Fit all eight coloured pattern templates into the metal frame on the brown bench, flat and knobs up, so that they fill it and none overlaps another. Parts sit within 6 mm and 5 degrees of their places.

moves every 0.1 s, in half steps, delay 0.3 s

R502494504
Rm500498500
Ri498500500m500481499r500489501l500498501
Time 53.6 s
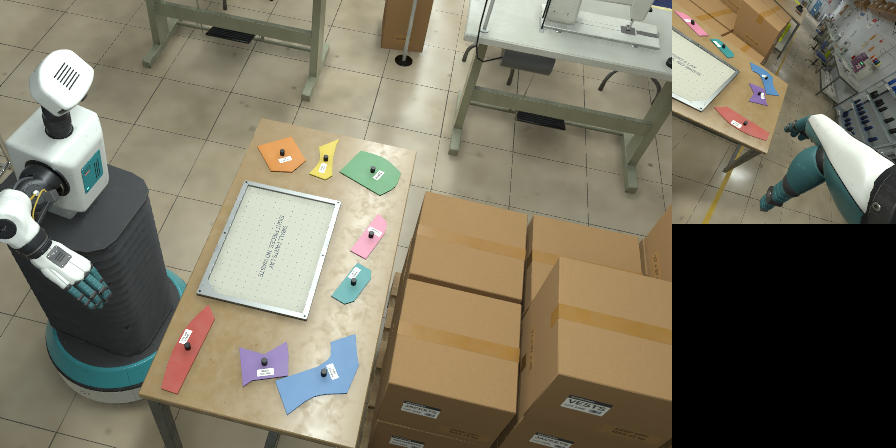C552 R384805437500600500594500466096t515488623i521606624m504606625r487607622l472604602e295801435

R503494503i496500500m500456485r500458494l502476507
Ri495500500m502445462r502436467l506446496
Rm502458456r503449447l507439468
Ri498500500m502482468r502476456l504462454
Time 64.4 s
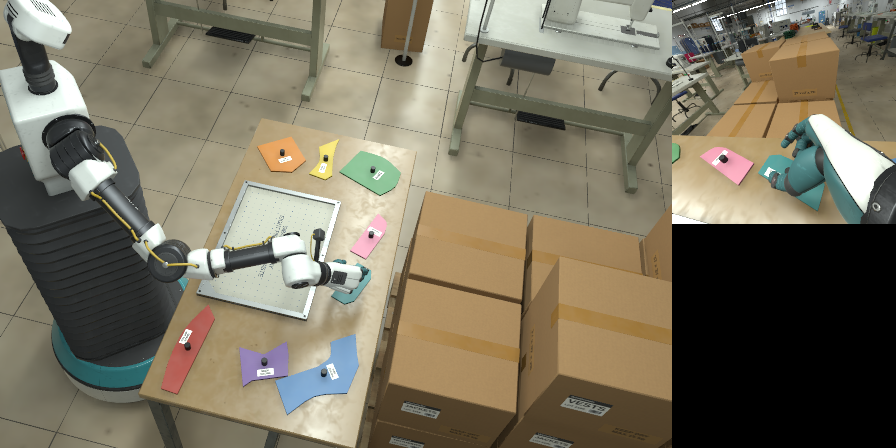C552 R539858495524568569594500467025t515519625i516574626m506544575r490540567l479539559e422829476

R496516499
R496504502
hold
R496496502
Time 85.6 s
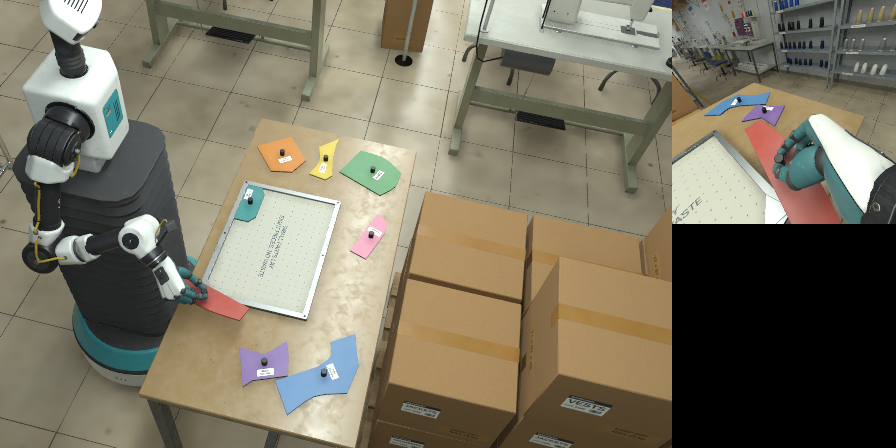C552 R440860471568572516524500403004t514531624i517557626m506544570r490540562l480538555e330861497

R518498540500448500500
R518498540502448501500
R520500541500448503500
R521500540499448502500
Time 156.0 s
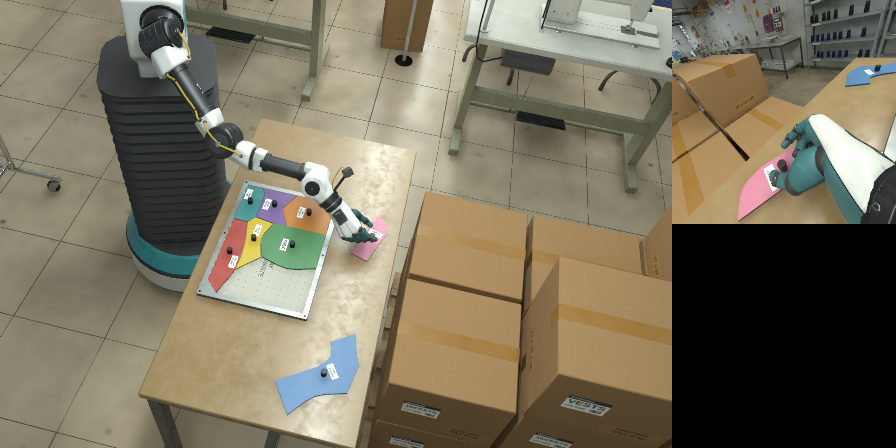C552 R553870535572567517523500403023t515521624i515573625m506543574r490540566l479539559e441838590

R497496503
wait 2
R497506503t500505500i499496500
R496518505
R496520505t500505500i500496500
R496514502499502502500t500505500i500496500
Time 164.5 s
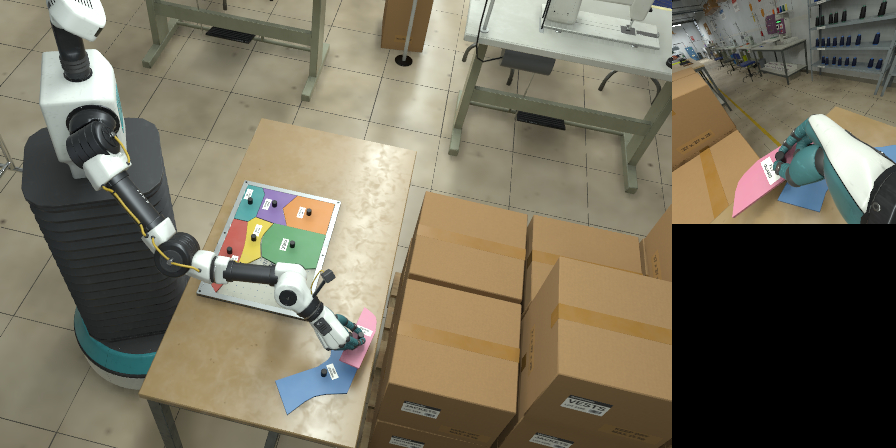C552 R542861443570567524533500406002t515535624i516560625m506544569r490540562l480538554e424836484

B479462506
B478461506
B478460507
B479461506
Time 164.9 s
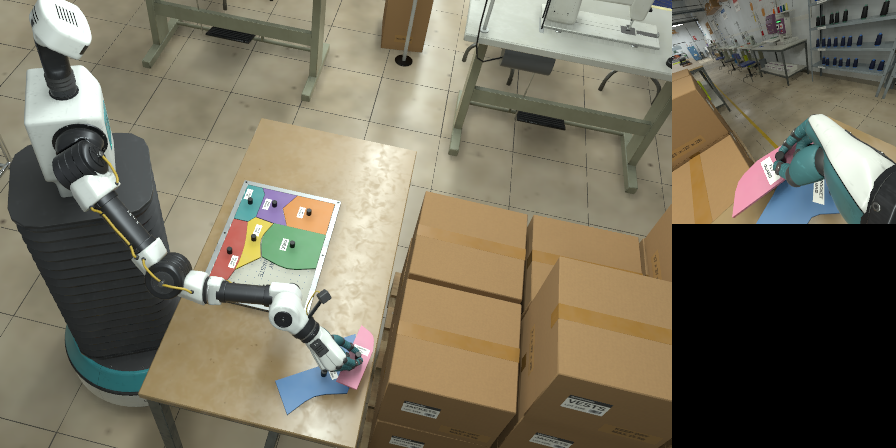C552 R540861429570567525534500406002t515535624i516560625m506544569r490540562l480538554e421836468

B479461506
B479462506
B480464506
B481465506
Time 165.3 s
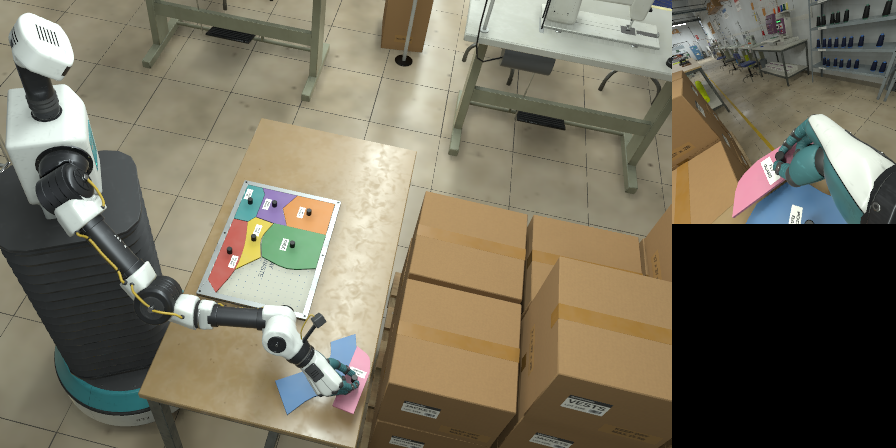C552 R538861414569567527536500407002t515535624i516560625m506544569r490540562l480538554e418836451

B482467505
B483469505
B485473504
B487476504
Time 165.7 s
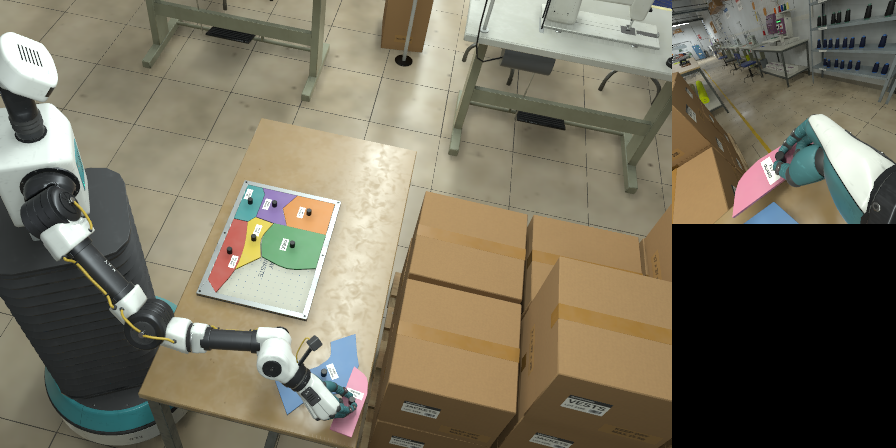C552 R536861400569567528538500407002t515535624i516560625m506544569r490540562l480538554e416836435

B489479503
B491483503
B493486502
B495490502
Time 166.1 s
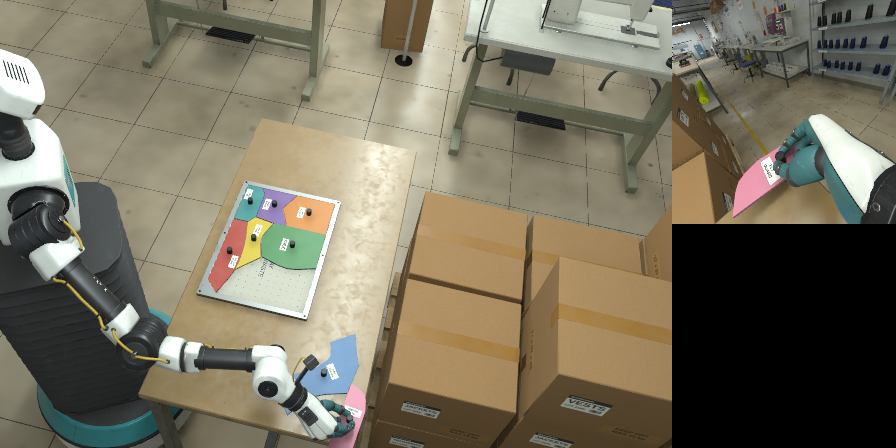C552 R535861389568567529539500408002t515535624i516560625m506544569r490540562l480538554e414836422

B496494501
hold
hold
hold
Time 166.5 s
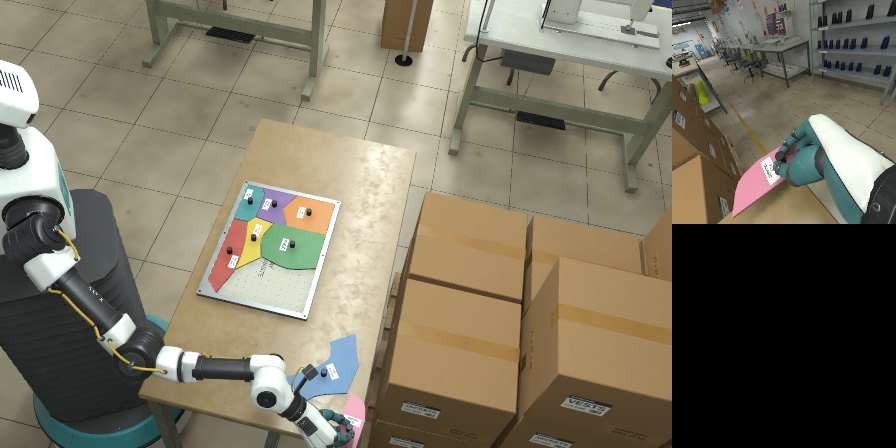C552 R535861385568567529540500408002t515535624i516560625m506544569r490540562l480538554e414836415

hold
hold
hold
hold
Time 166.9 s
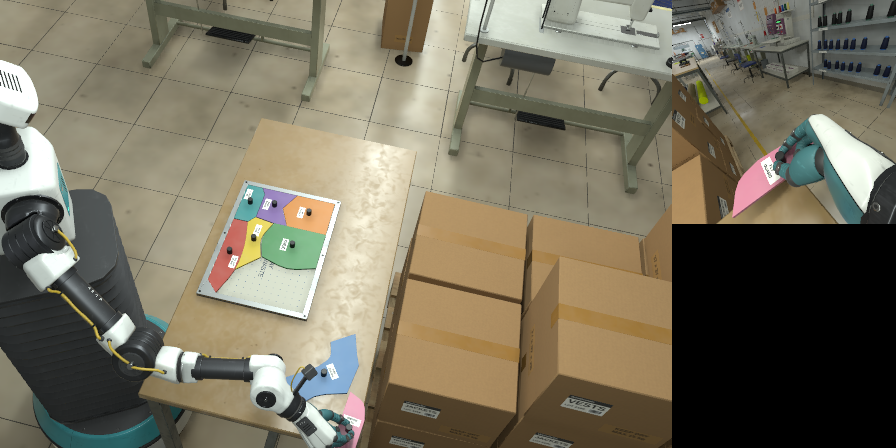C552 R534861385568567529540500408002t515535624i516560625m506544569r490540562l480538554e413836415

hold
R493494508500496500500
R490494518500492500500
R477490538500482500500
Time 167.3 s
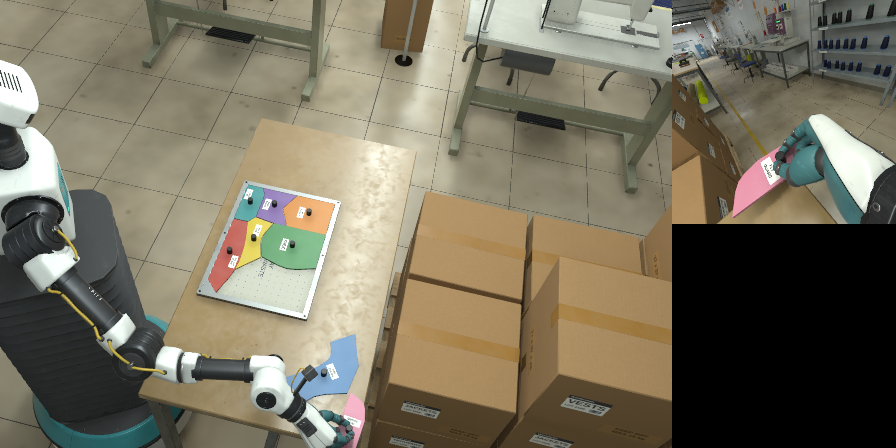C552 R534861384568567529540500408002t515535624i516560625m506544569r490540562l480538554e413836415

R467488562500468500500
R455486585500456500500
R449486601500448500500
R446486610500444500500
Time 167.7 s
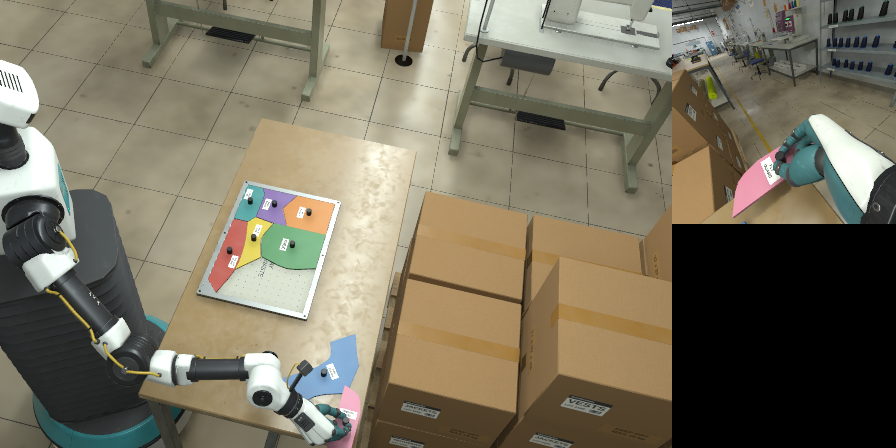C552 R532860390565567536549500413002t515535624i516560625m506544569r490540562l480538554e410838412

R448488614500442500500
R450490613500442500500
R448492611500442500500
R447494613502442501500
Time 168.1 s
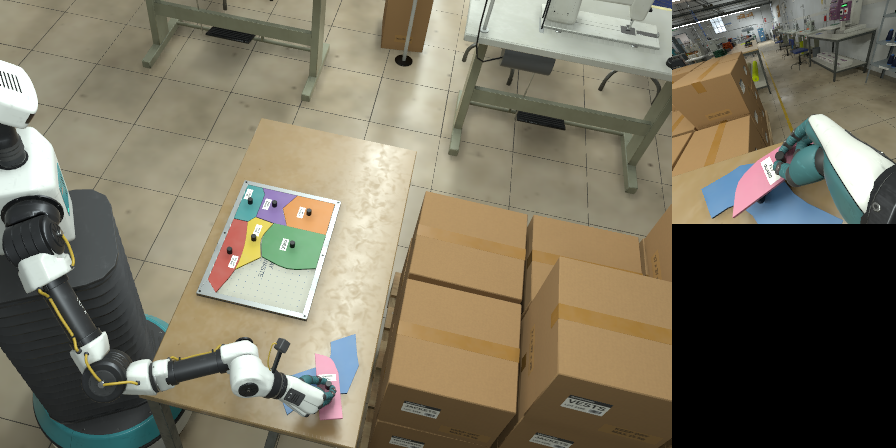C552 R521858412547568557577500436002t515535624i516560625m506544569r490540562l480538554e399839402

R448496614502442501500
R450498615500442500500
R450500615500442500500
R450502615500442500500
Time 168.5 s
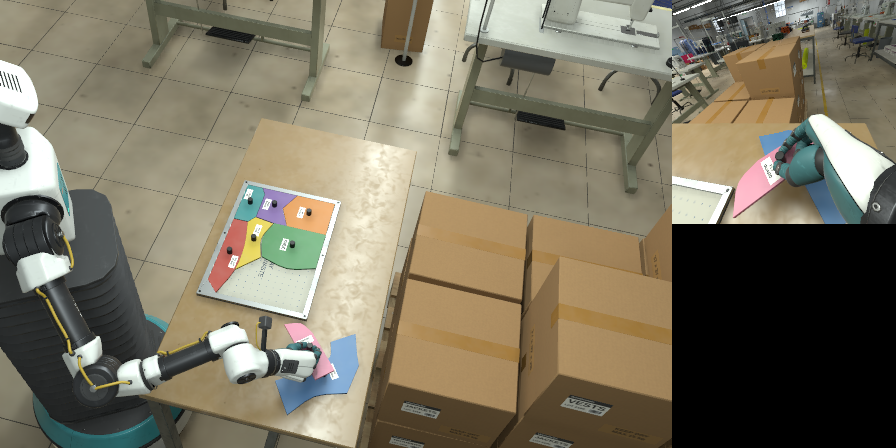C552 R509858436520568571596500473002t515535624i516560625m506544569r490540562l480538554e395838399

R451504617500442500500
R453514608500446500500
R457522598503452500500
R468532573502464501500
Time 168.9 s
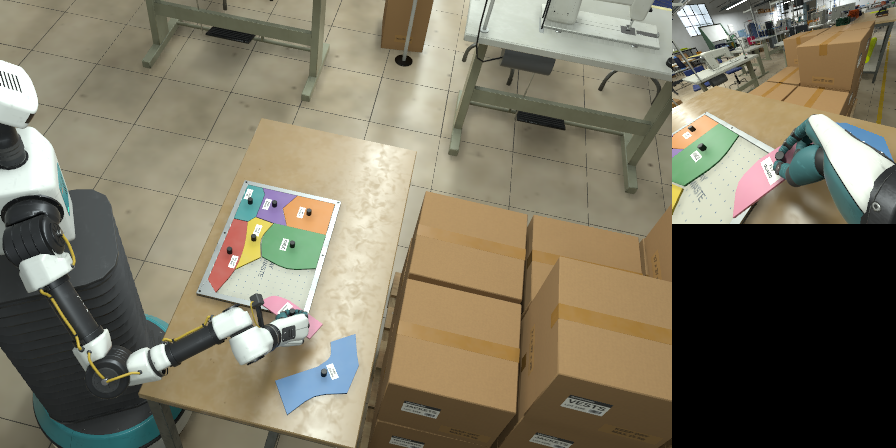C552 R497859461490568573599500514002t515535624i516560625m506544569r490540562l480538554e399842406

R479534545500478500500
R489528522
R495520506
R497510500
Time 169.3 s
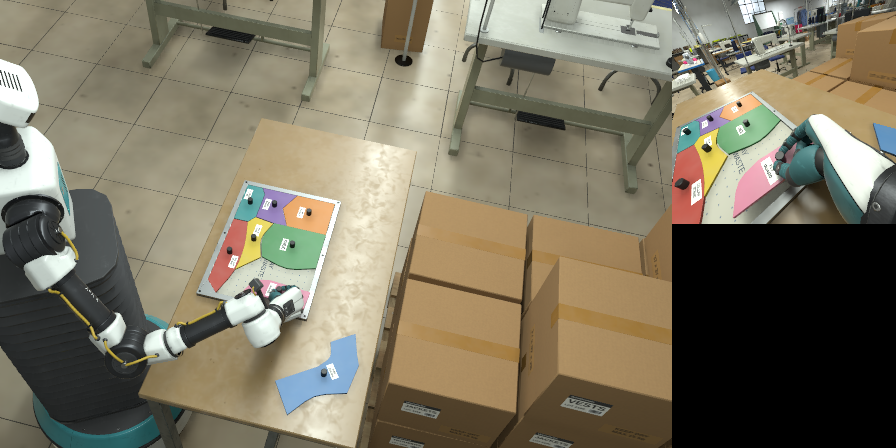C552 R489865479467567567590500544002t515535624i516560625m506544569r490540562l480538554e404848421

hold
hold
hold
hold
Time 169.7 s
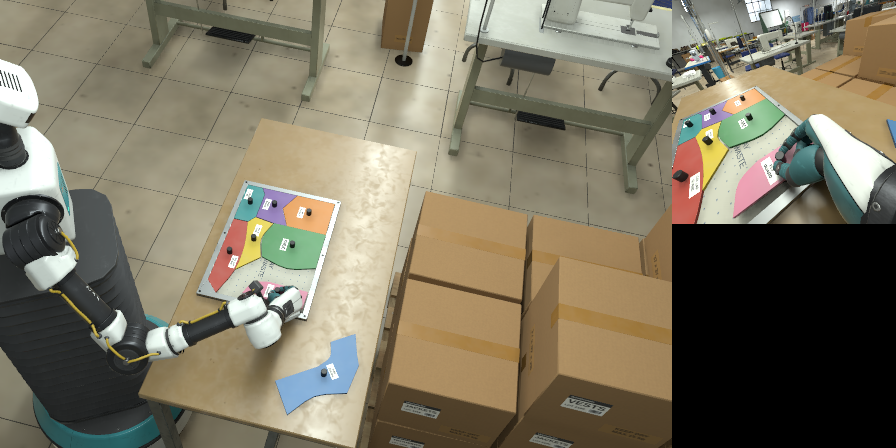C552 R488870480466567566589500546002t515535624i516560625m506544569r490540562l480538554e404850425

hold
R499496502500498500500
R499498502
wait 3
R494500500499498502500
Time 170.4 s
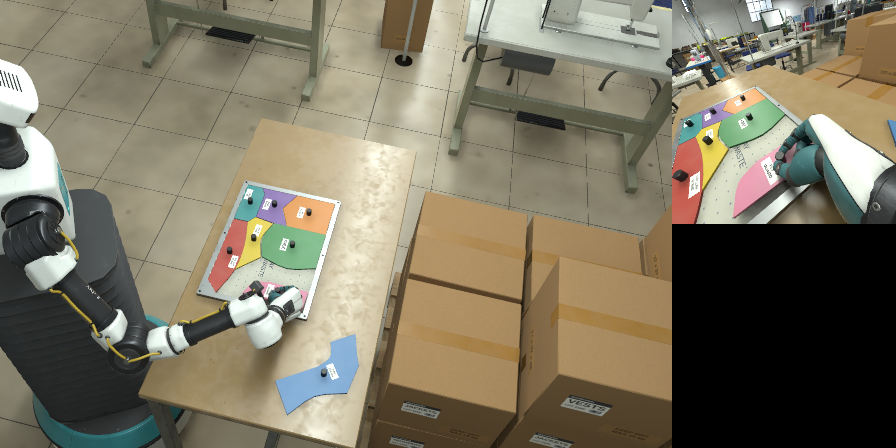C552 R488870480466567566589500546002t515535624i516560625m506544569r490540562l480538554e405850425

R493504499499494502500
R493508499499494502500
R497510500
R499508502
R499506502
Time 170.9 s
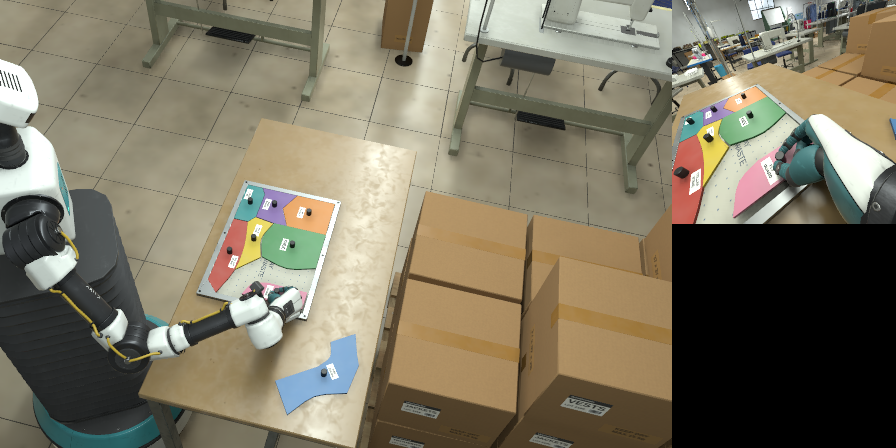C552 R487871480464567565588501548002t515535624i516560625m506544569r490540562l480538554e405850425

R498502499
R500500494
R501498490
R501498490
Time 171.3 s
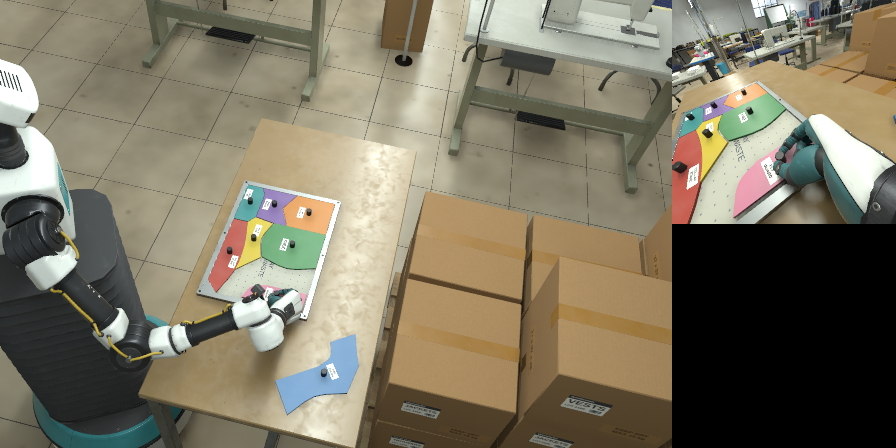C552 R487873480463567564587501549002t515535624i516560625m506544569r490540562l480538554e405850426

hold
hold
R498498499
hold
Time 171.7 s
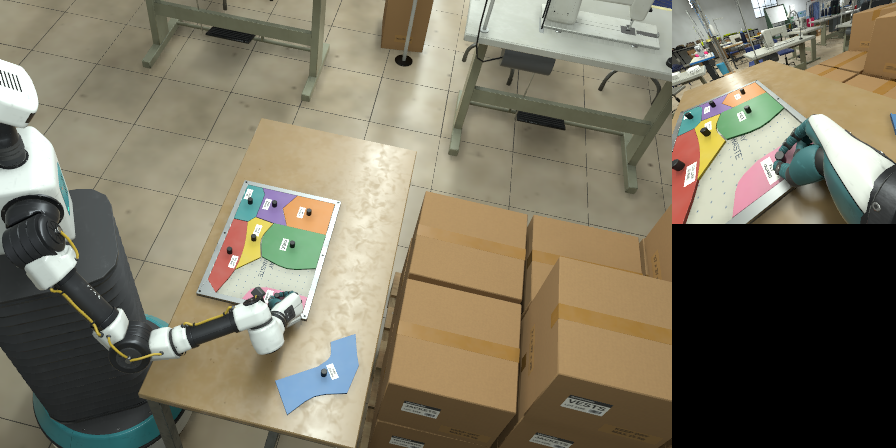C552 R488874478463567564587501549002t515535624i516561625m506544569r490540562l480538554e406849425

hold
R497496500t500506498i501494498l499500500
R497494500t499500500i500499500l500500499
R497490500t500498500i500502500l501500500
R497486500t500496500i500504500l501500500
R497478503t501488500i500511500m500500501r500500501l500500501
R497468503t500487500i499513500m500500502r500500502l500500503
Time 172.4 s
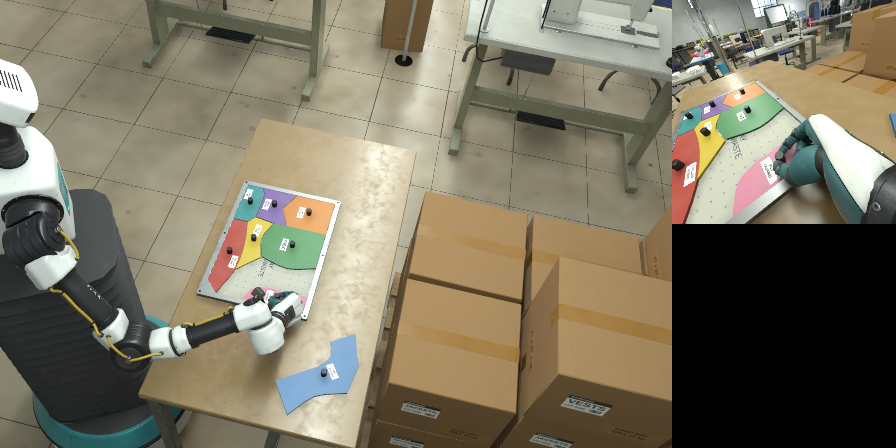C552 R488874478463567564587501549003t515535624i516561625m506544569r490540562l479538554e406849425

R501458498500504500500t500490500i499507500
R506454490500510500500m500500504r500500502
R517462478498520499500t500499500r500500502
R529474464500532497500l500501501
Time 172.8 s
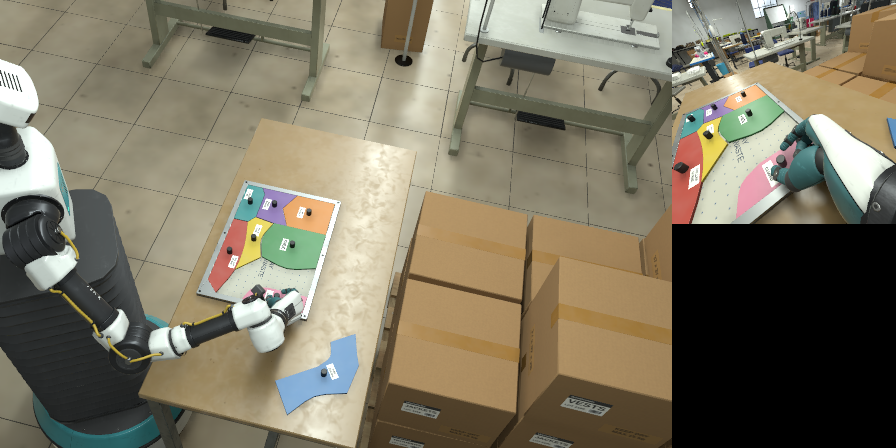C552 R488870478463567564587501549018t515525625i516571625m506544570r490540563l479538555e406848424

R539484455501542498500r500500502
R545490449500550500500
R545492449498552499500l500500501
R542494449498554499500l500500501
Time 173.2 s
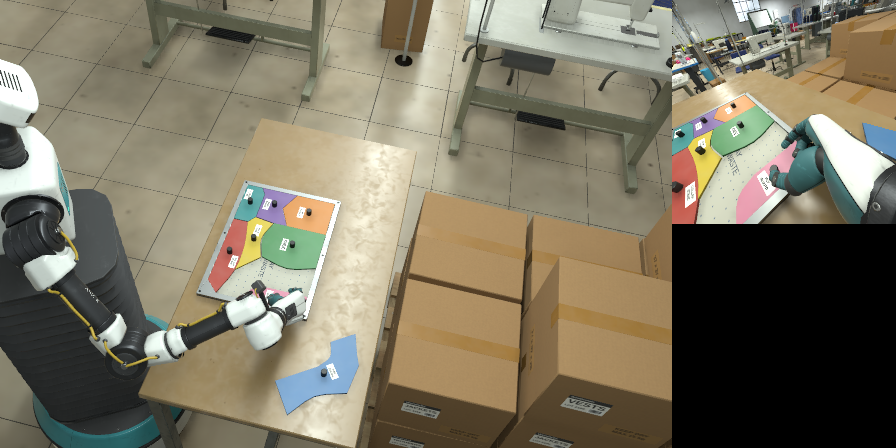C552 R492863473473568568593501536023t515520624i515573625m506543574r490540565l479538557e405847419

R539492449498554499500
R538494451500554500500l500501501
R534494455500554500500
R530496457498554499500
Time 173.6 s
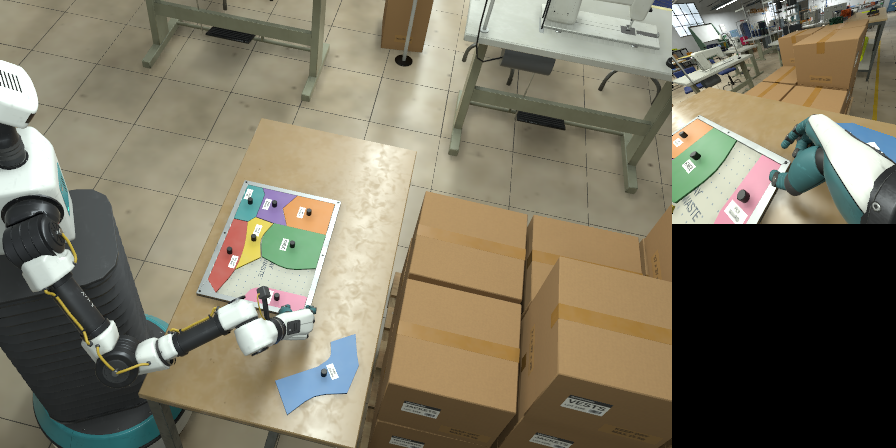C552 R504861462500568573600501499023t515520624i515573625m506544574r490540566l479538558e400847415

R526496459498554499500
R521498460498554499500
R517498462498554499500
R515500465499554502500
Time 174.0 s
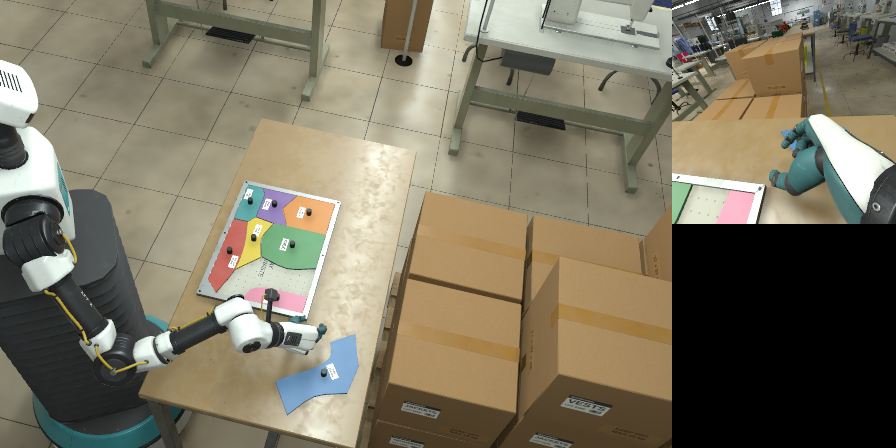C552 R513861451528568567592501461023t515520624i515573625m506544574r490540566l479539559e398850418

R511500467499554502500
R508500467499554502500
R504502469499554502500
R501502472499554502500
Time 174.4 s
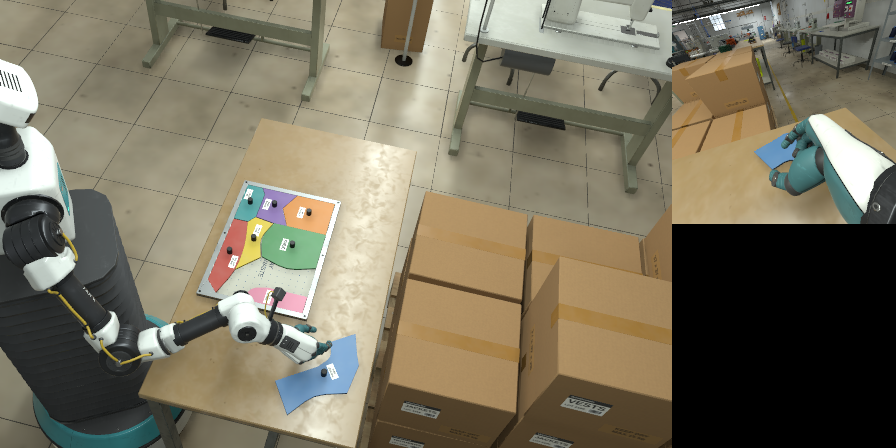C552 R518861441552569551570500428023t515520624i515573625m506544574r490540566l479539559e399854427

R498502472499556502500
R497502473499554502500
R496508478499550502500
R496516480499546502500
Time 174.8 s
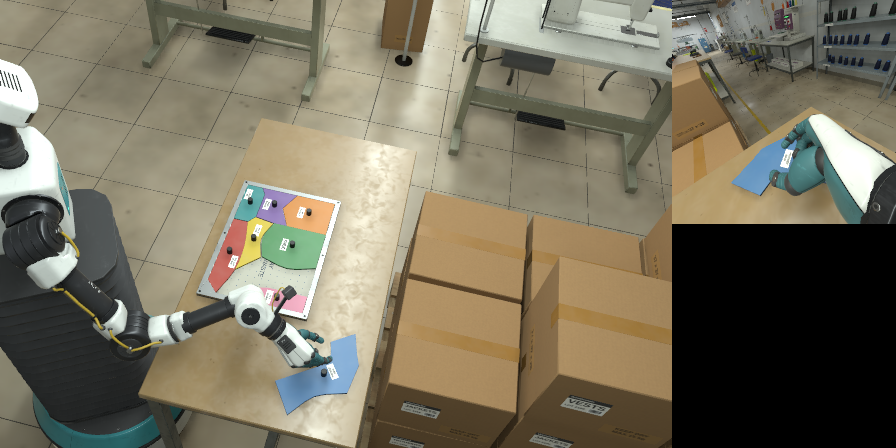C552 R520861433567569527537501407023t515520624i515573625m506544574r490540566l479539559e402855437

R495522485500534500500
R495526490500520500500
R495522496500510500500
R497516500
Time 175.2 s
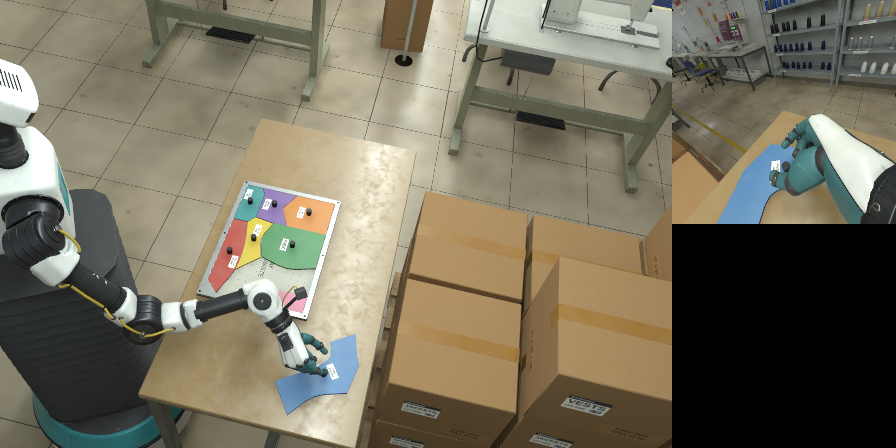C552 R520864427571570501501500400023t515520624i515573625m506544574r490540566l479539559e408853446

R499506502
hold
hold
hold
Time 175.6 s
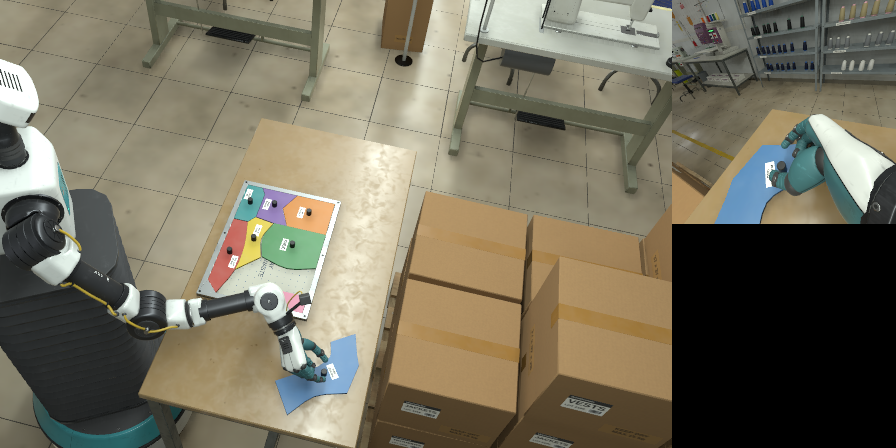C552 R520869425571570494491500400023t515520624i515573625m506544574r490540566l479539559e409852449

R497496500
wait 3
R497508503499500502500t500505500i500495500
R497520503
R497522503t500505500i500495500
R497518500t500505500i500495500
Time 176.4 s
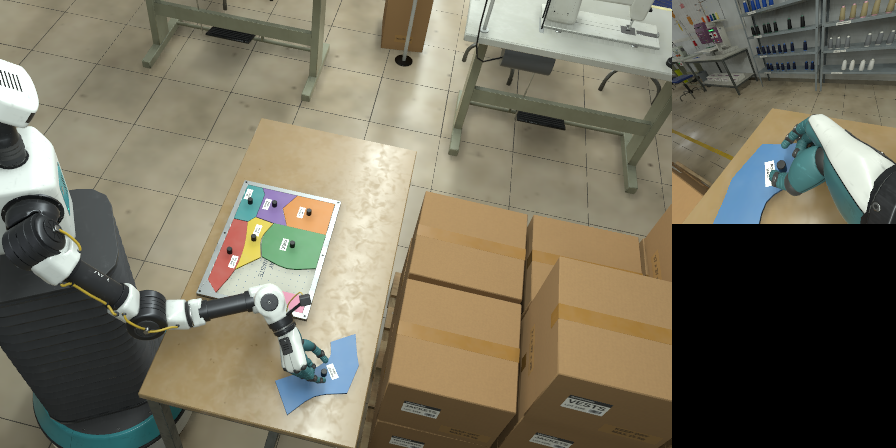C552 R520870425571570494491500400023t515521624i515573625m506544574r490540566l479539559e409852448

R497508500t500504500i500495500
R497502500t500504500i500495500
Rt500504500i501495500
Rt500505500i501495500
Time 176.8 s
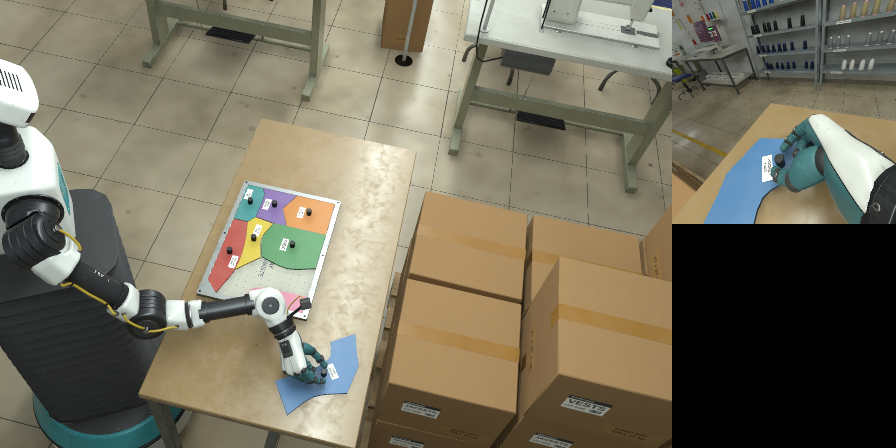C552 R520875425571570494491500400013t515527625i515567625m506544574r490540566l479539559e409853449

Rt499499500i500495500
Ri500495500
Rt500503499i500498499
Rt501509498i501494498m500500499r500501498l500500499
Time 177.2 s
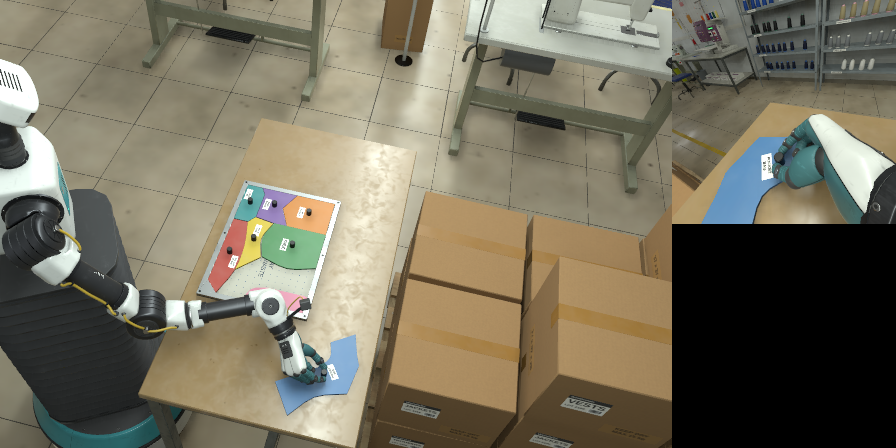C552 R520875425571570494491500400006t515531625i516561626m506544574r490540566l479539559e409853449

Rt501514496i502490496m500500497r500500497l500500497
Rt501514496i502488496l501500497
Rm500500497r500500497
Rm500500497r500500497l501501498
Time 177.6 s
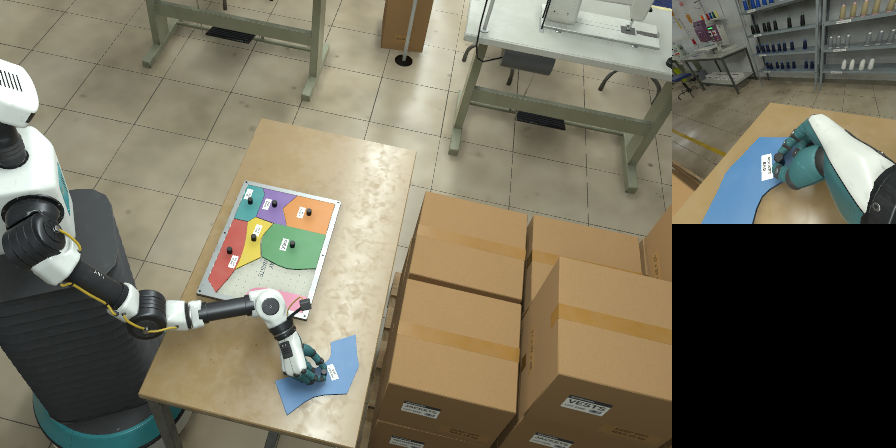C552 R520875425571570494491500400004t515532624i516559625m506544574r490540565l479539559e409853449

Rm500500497l501499499
Rl501499499
hold
Rl501499499
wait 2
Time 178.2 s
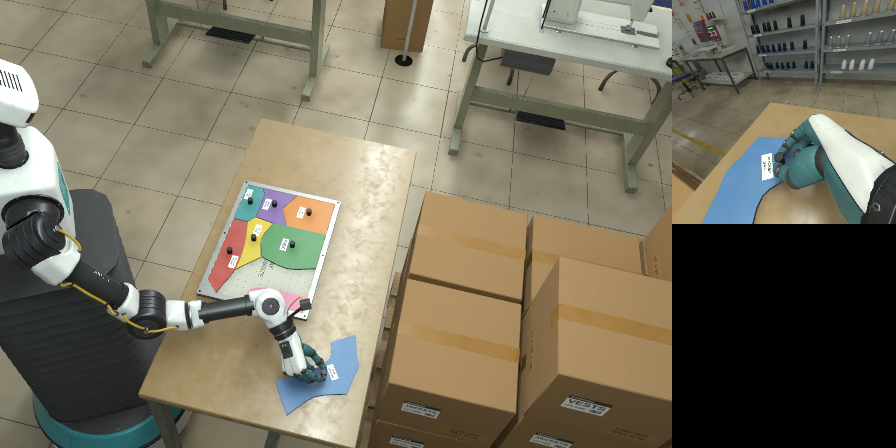C552 R520875425571570494491500400003t515532624i516558625m507544568r491540561l480539555e409853449

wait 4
R497478503
R497460503500498500500
R497442503500494500500
R496436507500490500500
R496446517500478500500
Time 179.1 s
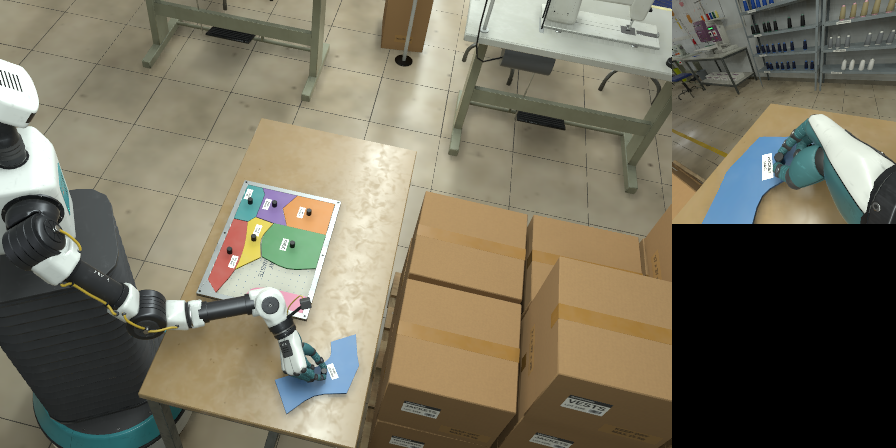C552 R520873425571570494492500400003t515532624i516558625m507544568r491540561l480538555e409853449

R496468526500466500500
R496482531500456500500
R495486536500448500500
R494488540500444503500
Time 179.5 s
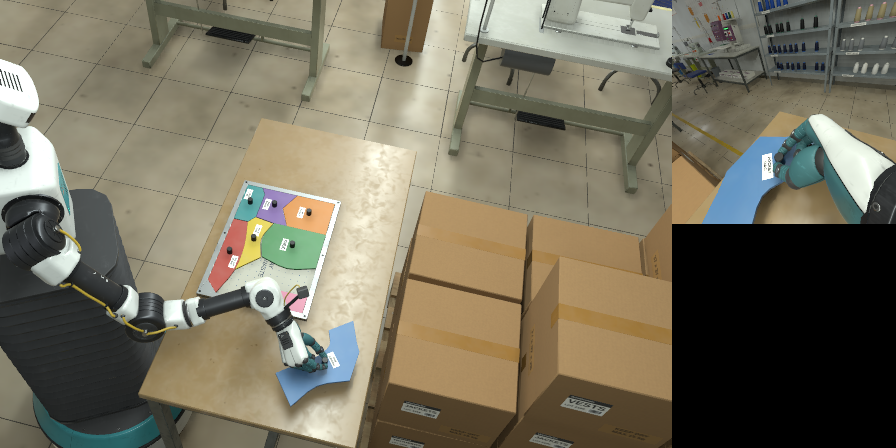C552 R520863428571571503504500400003t515532624i516558625m507544568r491540561l480538555e408852447

R493490542499444502500
R492490543500444500500
R489492543502444501500
R486492543502444501500
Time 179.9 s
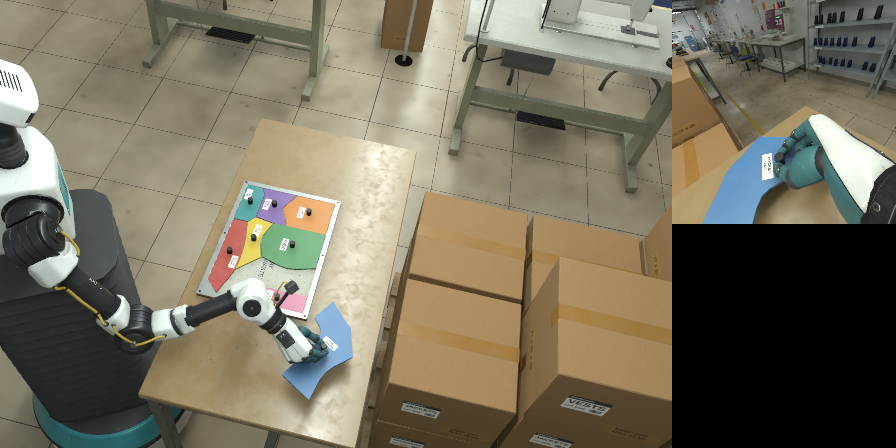C552 R519861437564572529541500409003t514532624i516558625m507544568r491540561l480538555e403855440

R483492546499444502500
R482492548499444502500
R478494550500444503500
R474496551500444503500
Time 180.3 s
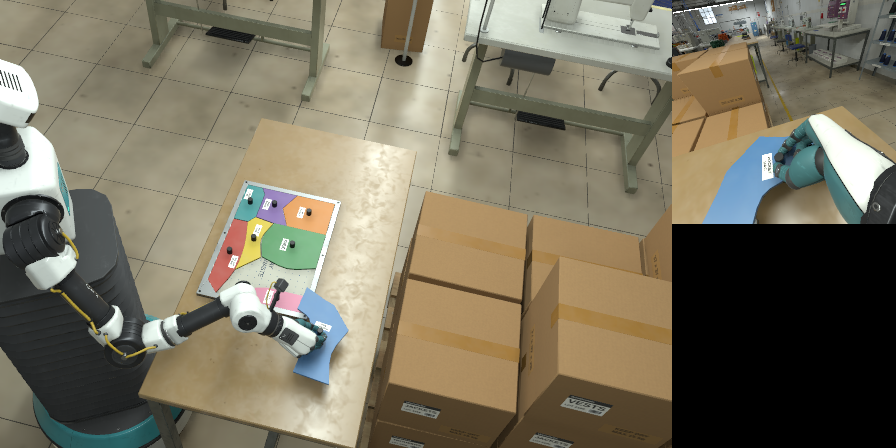C552 R516860447546572552574501433003t514532624i516558625m507544568r491540561l480538555e400855431

R471496552499444502500
R468496555500444500500
R464496556500444500500
R461498559500444503500
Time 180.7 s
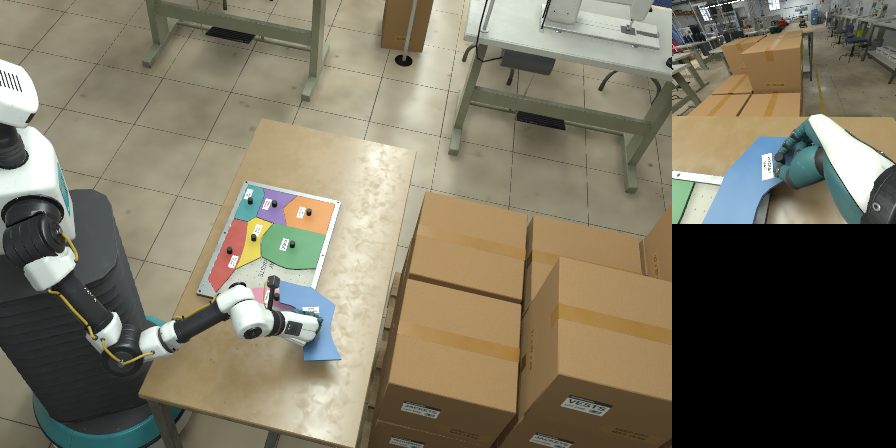C552 R511860458520573565595501468003t514532624i516558625m507544568r491540561l480538555e401852424

R457500561497444503500
R455500564499444502500
R451500566499444502500
R449500564499444502500
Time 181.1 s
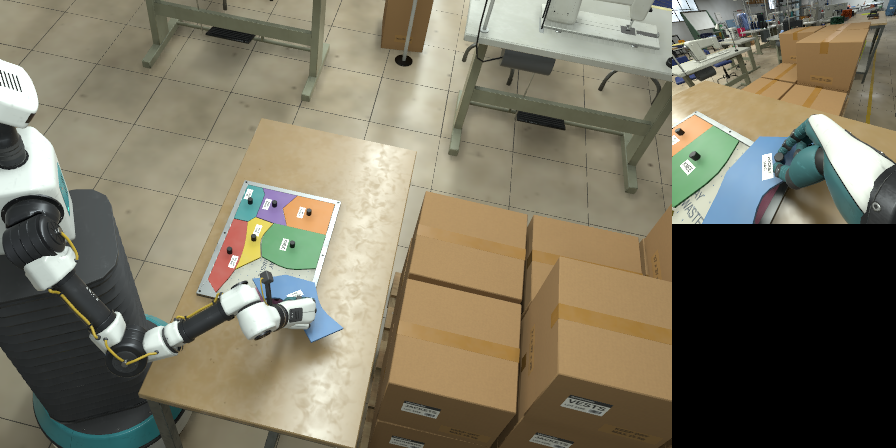C552 R502860470493574567600502509003t514532624i516558625m507544568r491540561l480538555e404849423

R448502566499444502500
R450506563499448502500
R456512557499454502500
R465520543500466500500
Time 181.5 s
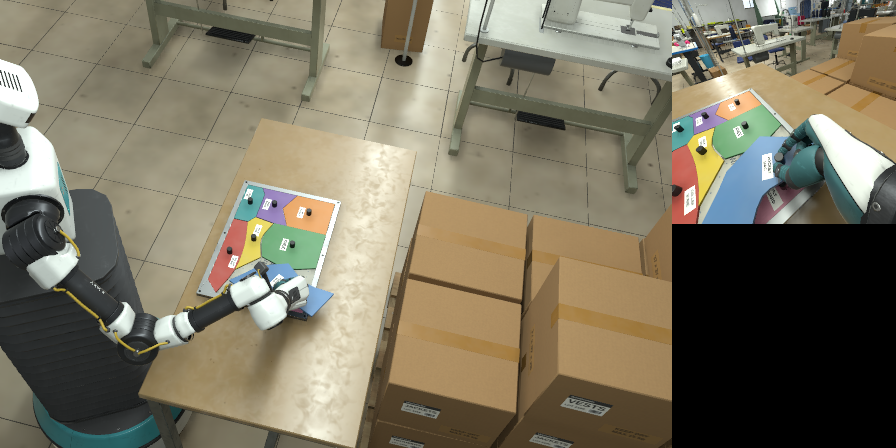C552 R491862484466574557587503549003t514532624i516558625m507544568r491540561l480538555e409848430

R476522527498478499500
R488518511
R496510505500498500500
R497506500
